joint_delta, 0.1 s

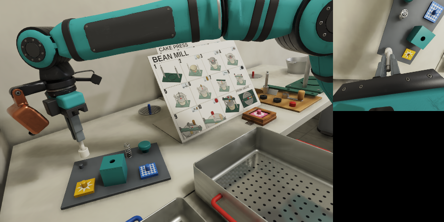R joints 6 31 63 0 86 -52, 952 -101 110, 0 0 -100, -72 70 0, 11. Camera 712 349 343, 0 -92 -40, -99 5 -11

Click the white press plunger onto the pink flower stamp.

R515441579500481485490
